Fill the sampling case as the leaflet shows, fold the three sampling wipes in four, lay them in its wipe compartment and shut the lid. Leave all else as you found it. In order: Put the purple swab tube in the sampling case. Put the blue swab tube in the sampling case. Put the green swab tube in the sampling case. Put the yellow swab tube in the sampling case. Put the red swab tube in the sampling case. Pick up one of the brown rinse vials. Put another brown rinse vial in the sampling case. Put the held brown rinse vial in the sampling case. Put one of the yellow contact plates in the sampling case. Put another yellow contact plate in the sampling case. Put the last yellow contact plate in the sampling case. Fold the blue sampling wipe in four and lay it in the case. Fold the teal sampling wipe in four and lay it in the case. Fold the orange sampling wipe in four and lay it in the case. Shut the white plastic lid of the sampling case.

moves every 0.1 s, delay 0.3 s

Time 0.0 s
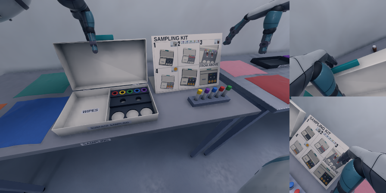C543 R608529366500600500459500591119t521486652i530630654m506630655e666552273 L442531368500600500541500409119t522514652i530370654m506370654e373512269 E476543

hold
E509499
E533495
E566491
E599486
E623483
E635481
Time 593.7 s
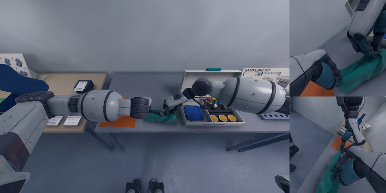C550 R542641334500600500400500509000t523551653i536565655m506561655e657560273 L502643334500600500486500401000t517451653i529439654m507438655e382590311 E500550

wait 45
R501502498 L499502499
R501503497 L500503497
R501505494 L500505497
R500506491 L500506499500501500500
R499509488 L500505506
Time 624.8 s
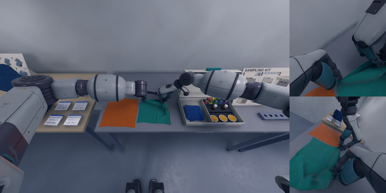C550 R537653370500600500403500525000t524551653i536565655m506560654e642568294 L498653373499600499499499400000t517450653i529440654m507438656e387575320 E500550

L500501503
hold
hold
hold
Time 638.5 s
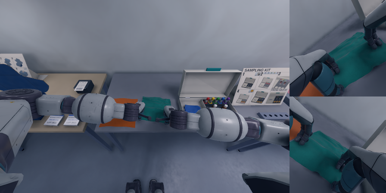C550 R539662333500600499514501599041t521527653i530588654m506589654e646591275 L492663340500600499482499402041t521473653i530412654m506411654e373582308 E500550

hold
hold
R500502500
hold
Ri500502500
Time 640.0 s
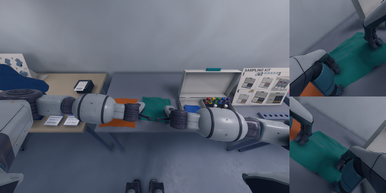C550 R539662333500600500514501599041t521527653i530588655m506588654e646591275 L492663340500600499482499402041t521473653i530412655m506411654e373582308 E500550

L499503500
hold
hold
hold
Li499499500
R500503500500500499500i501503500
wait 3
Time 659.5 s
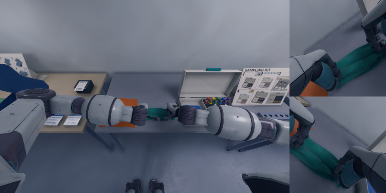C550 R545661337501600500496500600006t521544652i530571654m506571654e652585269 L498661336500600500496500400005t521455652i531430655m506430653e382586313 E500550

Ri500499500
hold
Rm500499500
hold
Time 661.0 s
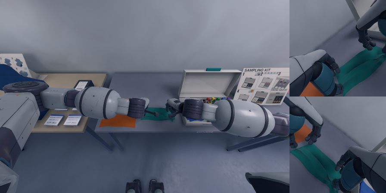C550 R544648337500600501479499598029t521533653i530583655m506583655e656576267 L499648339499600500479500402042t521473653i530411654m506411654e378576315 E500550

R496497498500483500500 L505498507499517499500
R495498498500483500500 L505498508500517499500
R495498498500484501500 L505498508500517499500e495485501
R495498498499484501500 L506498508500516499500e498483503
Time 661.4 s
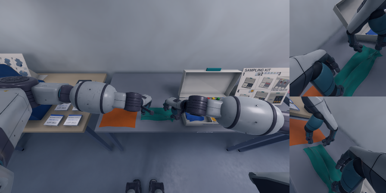C550 R542646336500600501455500589044t521526653i530590655m506590655e658572266 L502646342500600500454500411044t521474653i530409654m506410654e375570314 E500550

R495499498499483501500 L506499508500516500500
R495499498500483500500 L507499507499517500500
R494500498500484500500e499491508 L507500507499517499500
R493500498499484501500 L507499507500517499500
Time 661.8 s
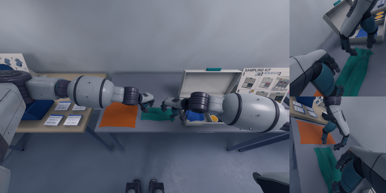C550 R539645335500600500434500575044t521526653i530590655m506590655e659569266 L504646346500600501434500425044t521474653i530409654m506410654e374563315 E500550

R492499499499483501500 L508499507500516500500
R491500498500483500500 L510500507499516500500
R491501499500484500500 L511501506499517499500e515478513
R490501499499484500500 L512501506500517499500
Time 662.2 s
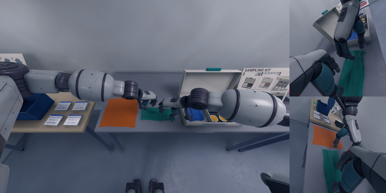C550 R536645334500600500417499556044t521526653i530590655m506590655e658565270 L508645348499600501417500445044t521474653i530409654m506410654e377556318 E500550

R489502499499483500500 L513502506500516500500
R487503499500483500500 L514503506499516500500
R487503500500484500500 L515503506499517500500
R486503499499484500500 L515503506500516500500
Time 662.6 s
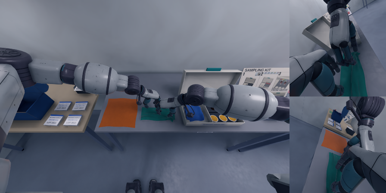C550 R532645333500600500406500533044t521526653i530590655m506590655e655565276 L513646351500600500405500468044t521474653i530409654m506410654e384547324 E500550

R488503499499485500500 L514503505500514500500
R490502499500488500500 L511503503500512499500e513506506
R493501500500492500500 L507501502500509499500
R495501500500495500500 L504500501500505500500
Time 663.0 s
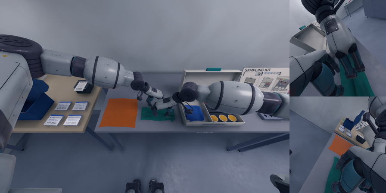C550 R526647333500600500400500509044t521526653i530590655m506590655e650567284 L519647353500600500400500491044t521474653i530409654m506410654e394543330 E500550

L502501500
L501500500500501500500
hold
hold
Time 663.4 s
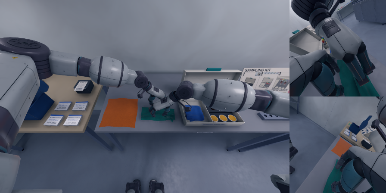C550 R524647333500600501400500500044t521526653i530590655m506590655e648568287 L522648354500600500400500500044t521474653i530409654m506410654e396545331 E500550

hold
R500502500 L501502500
R500504500 L502504500
R500507500 L503507500
R500509501e498501502 L504510501
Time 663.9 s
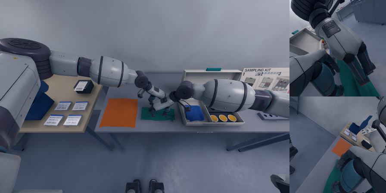C550 R524647333500600501400500501044t521526653i530590655m506590655e648568287 L522648354500600500400500500044t521474653i530409654m506410654e396546331 E500550

R500513501499501500500e498502502 L505513502
R499515501 L506514502
R500516501 L506516501
R500515501 L505516501e510506504
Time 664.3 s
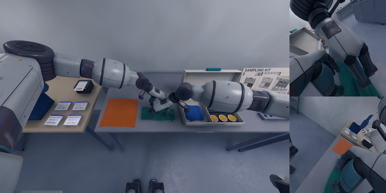C550 R524652334500600500400500501044t521526653i530590655m506590655e647569287 L523652354500600500400500500044t521474653i530409654m506410654e399549332 E500550

R500513501 L503514501500499501500e508504503
R500511500 L501511500e504505501
R500508500 L500508499e502505500
R500505499 L500505500e501503500
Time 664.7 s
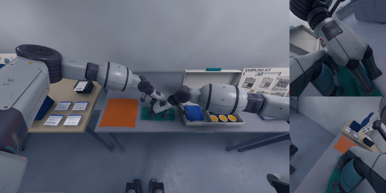C550 R524658334500600499400500501044t521526653i530590655m506590655e646572288 L525659355500600499400500500044t521474653i530409654m506410654e402552333 E500550

Le500501500
R500500500
hold
hold
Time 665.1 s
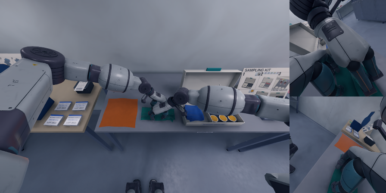C550 R524661334500600499400500502044t521526653i530590655m506590655e645573288 L526661355499600500400499500044t521474653i530409654m506410654e403553333 E500550

hold
R500501500 L500501500
R500502500 L500502500
R500502500 L500502500
R500502500 L500502500
R500503500 L500503500
R500503500 L500503500
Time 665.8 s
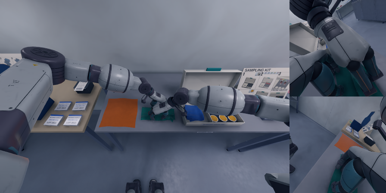C550 R524661334500600500400500502044t521526653i530590655m506590655e645573288 L526662355499600500400499500044t521474653i530409654m506410654e403554333 E500550

R500502500 L500502500
R500502500 L500502500
hold
R500502500
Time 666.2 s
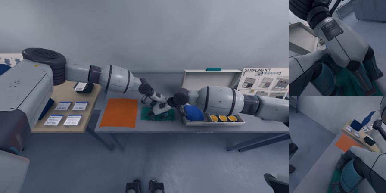C550 R524662334500600500400500502044t521526653i530590655m506590655e645574288 L526663355500600500400500500044t521474653i530410654m506410654e403555333 E500550

L499503500
R500503500t501501500
Ri500501500 L499502500
R500502500 Lt500500501
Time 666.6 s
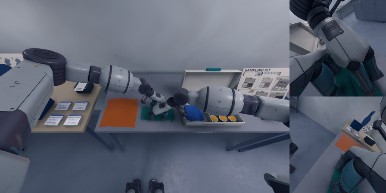C550 R524662334500600500400500502044t521525653i530590655m506590655e645574288 L526663355500600500400500500044t521474653i530410654m506410654e403555333 E500550

L500502500i500500501
Rm499501500
hold
Lt501500500
Rm500501500
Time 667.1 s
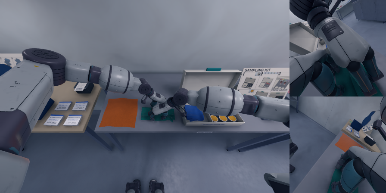C550 R524662334500600500400500502044t521526653i530590655m505590654e645574288 L526663355500600500400500500044t521474654i530410655m506410654e403555333 E500550

Rt500503500i500498500m501498500 Lt500496500i500504500m500503500
Rt500505500i500495500m501495500 Lt500494500i500506500m500505500
Rt500505500 L499502500i500507500
Rt500505500i500495500m500495500 Lt500494500i500507500m500505500
Rt500504500i500495500m500495500 Lt500494500i500507500m500505500
Rt500504500i500495500 L500502501t500495500i500507500m500505500
Rt500504500i500495500m500495500 Lt500495500i500507500m500505500
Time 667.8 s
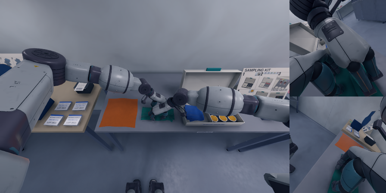C550 R524662334500600500400500502036t521529653i530586655m506586654e645574288 L526662355500600500400500500034t521469654i530416655m506414654e403555333 E500550

Rt500504500i500495500m500495500 Lt500494499i500507499m500505500
Rt500505500i500495500 Lt500494499i500507499m500505500
Rt500505500i500495500m500495500 Lt500494500i500506500m500505500
Rt501505500i500495500m500495500 Lt500496500m500505500
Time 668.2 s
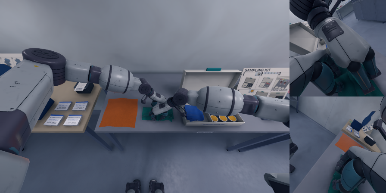C550 R524662334500600500400500502027t521533653i530580655m506580654e645574288 L526662355500600500400500500021t521464654i530424655m506420654e403555333 E500550

Rt501505500i500495500m500495500 L500502500t500496500i500504500m500505500
Rt500505500i500495500m500495500 Lt500494500i500506500m500505500
Rt500505500i500495500m500495500 Li500506500m500505500
R501503500t500505500i500495500m500495500 Lt500494500i500506500m500505500
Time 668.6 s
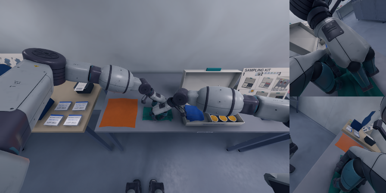C550 R524662334500600500400500502016t521538653i530574655m506574654e645574288 L526663355500600500400500500009t522459654i530431655m506427655e403555333 E500550

Rt500505500i500494500m500495500 Lt500493499i500505499m500505500
Rt500505500i500494500m500495500 Lt500492499m500505500
Rt500506500i500494500m500495500 Lt500497499i500504499m500505500
R500503500t500502500i500494499m500494500 Lt500493498i500506498m500502499
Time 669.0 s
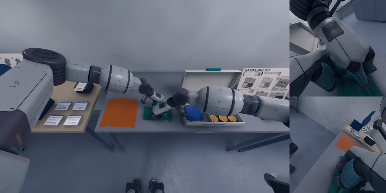C550 R524662334500600500400500502005t521544653i530569655m506569655e645574288 L526662355500600500400500500001t521455654i530435656m506433655e403555333 E500550

Rt501505498m500498499 Lt502482494i499513495m500505497
R500503500t502518494i499488495m500494497 Lt503471489i498520492m501507495
R501502500t503529489i499482492m501492495 Lt504466486i498523490m501509495
R501502500t504534487i499478491m501490495
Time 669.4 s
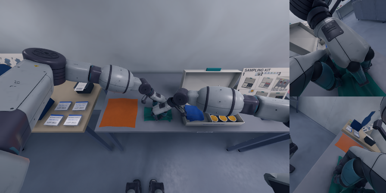C550 R523662334500600500400500502000t521544655i530563655m506564655e645574288 L526662355499600500400499500000t521455654i530436655m506437655e403555333 E500550

Rm501490495
hold
hold
hold
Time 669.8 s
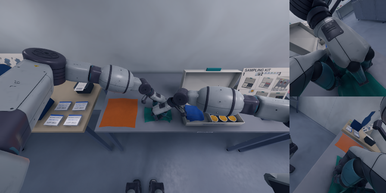C550 R524662334500600500400500501000t521546654i531562655m506563654e645574288 L526663354499600500400499500000t520452654i531438655m506438653e403555333 E500550

hold
R501502500 L499501501
R501500500 L499499501
R501496500 L500495501
R501492500 L500491501
R501489500500501500500 L500488501501501499500
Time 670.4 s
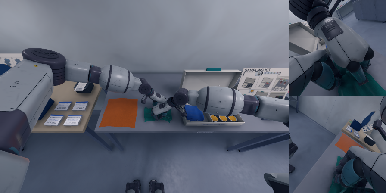C550 R524662334500600500400500501000t519547654i528563655m506563654e645574288 L526662354499600499400499500000t520452654i531438655m506438653e403554333 E500550

R500488500 L500487500
R500489500 L500488500
R500490500 L500490500
R501493500 L500494500
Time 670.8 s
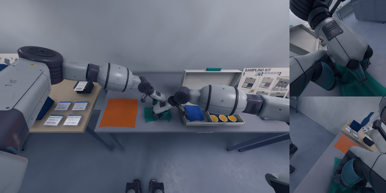C550 R524657334500600500400500502000t519547654i528563655m506563654e646572287 L526657355500600501400500500000t520452654i531438655m506438653e401552332 E500550

R501496500 L500496501e501495501
hold
hold
hold
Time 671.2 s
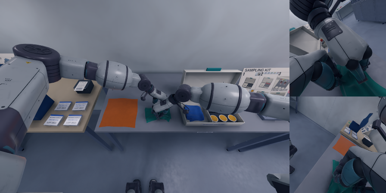C550 R524654334500600500400500502000t519547654i528563655m506563654e647571287 L526654355500600500400500500000t520452654i531438655m506438653e401550332 E500550

hold
R500498500 L500498500
R501495500 L501495500
R501489500 L501489500
R501484499 L501485500
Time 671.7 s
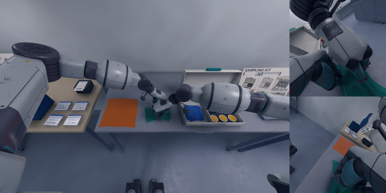C550 R524653334500600500400500502000t519547654i528563655m506563654e647571287 L526654355500600500400500500000t520452654i531438655m506438653e401549332 E500550

R502479500500499500500 L501479500
R502477500e504487500 L502476499e498485500
R502475500 L502475500e499483500
R502475500 L502476500e499485499
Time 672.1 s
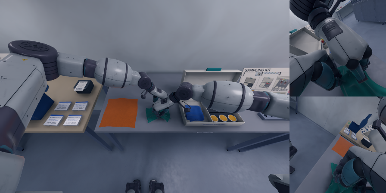C550 R525648334500600500400500502000t519547654i528563655m506563654e648568286 L526648355500600500400500500000t520452654i531438655m506438653e400546332 E500550

R503475500 L502475500e498486499
R503475500 L502475500e499486499
R502476500499499499500 L502476500e499487499
R502475500 L503475501
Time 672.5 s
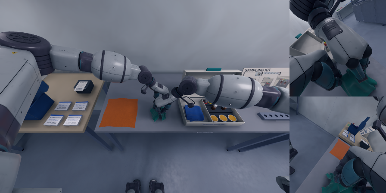C550 R526637334500600500400500501000t519547654i528563655m506563654e650562285 L527637355500600501400500500000t520452654i531438655m506438653e399539332 E500550

R501478500 L502479500
R502482500500500500500 L501483500
R502488500 L501487500
R501493500 L501492500
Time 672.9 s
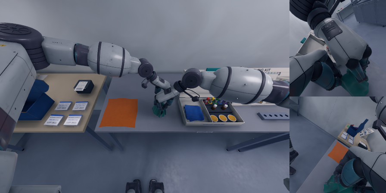C550 R527626334500600500400500500000t519547654i528563655m506563654e651558285 L528627355500600500400500500000t520452654i531438655m506438653e398534331 E500550

R500497500 L500497501
hold
hold
L500500500
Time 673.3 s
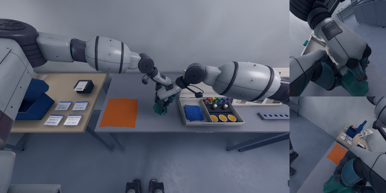C550 R527621334500600500400500500000t519547654i528563655m506563654e651557285 L528622355500600500400500501000t520452654i531438655m506438653e398532331 E500550

hold
R500500500
hold
hold
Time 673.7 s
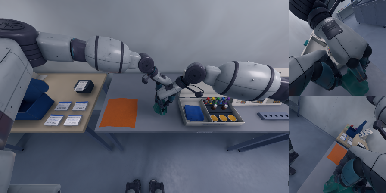C550 R527621334500600500400500500000t519547654i528563655m506563654e652557285 L528622355500600500400500500000t520452654i531438655m506438653e398532331 E500550

hold
R502501500 L502501500
R504502500 L504502500
R508505500 L508505500e509499504
R512507501 L512507501
R516509501 L516509501
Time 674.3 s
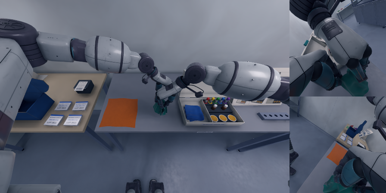C550 R528621334500600500400500500000t519547654i528563655m506563654e652557284 L529622355500600500400500500000t520452654i531438655m506438653e398533331 E500550

R519510501 L518510501
R519511501 L519511501
R519511501 L519511501500499500500e521503507
R519511501 L519511501e521503507
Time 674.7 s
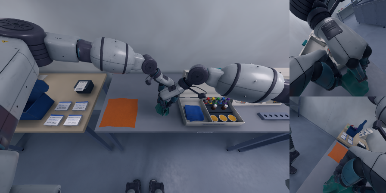C550 R533625334500600500400500501000t519547654i528563655m506563654e655558279 L534625355500600500400500500000t520452654i531438655m506438653e405534334 E500550

R519511501 L519510501500500500500e520505506
R520511501 L519511501e520507506
R519509501 L520508501
R520508500 L520508500
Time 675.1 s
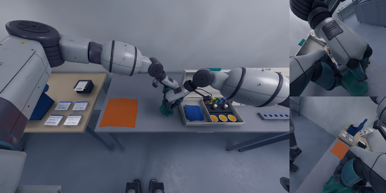C550 R542629335500600500400500500000t519547654i528563655m506563654e658558273 L543630356500600500400500500000t520452654i531438655m506438653e414537337 E500550

R521507500 L521507499
R521506500 L521506500
R521505499500499500500 L521506500e522501504
R521505499 L522504500
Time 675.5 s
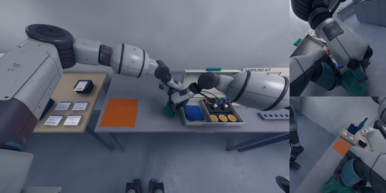C550 R551633335500600500400500500000t519547654i528563655m506563654e661557267 L551634356500600499400500500000t520452654i531438655m506438653e422539339 E500550

R522504499500500500500e506493486 L522503499
R522504499 L521505499
R522503500 L521504499
R521505499 L521505499
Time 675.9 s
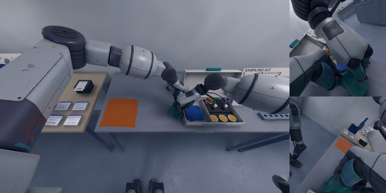C550 R560636334500600500400500499000t519547654i528563655m506563654e663556261 L561636356500600499400500500000t520452654i531438655m506438653e432541340 E500550

R521505500 L522505499
R521506500 L521505500e522503501
R520507500 L521507500e522503501
R521508500 L521507500
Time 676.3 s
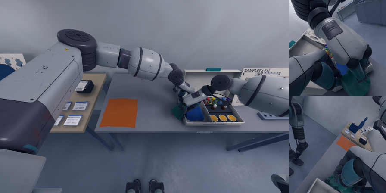C550 R570638334500600500400500500000t519547654i528563655m506563654e665554255 L570638355500600499400500500000t520452654i531438655m506438653e441544341 E500550

R521509500 L520509500
R519509500 L520509500
R519509500 L519510500
R520510500 L519510500
